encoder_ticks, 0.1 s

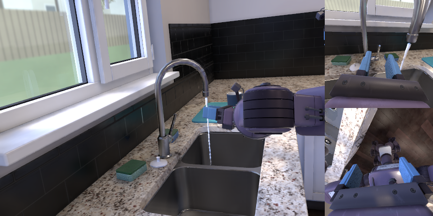R joints 154 46 -66 103 -48 102 -80, 457 45 1276, 0 0 -100, 0 -100 0, 94. L joints -45 101 58 133 -11 -80 103, 609 505 1080, 82 56 10, 57 -81 -14, 37. Torso joints 115. Camera -259 1038 1358, 90 -37 -24, -40 -91 -10
3802,2570,1295,3219,1505,3211,1138,94,1538,3193,2710,3559,1926,1135,3226,37,115

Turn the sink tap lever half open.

3802,2570,1295,3218,1505,3211,1138,94,1542,3188,2714,3568,1928,1130,3218,37,115
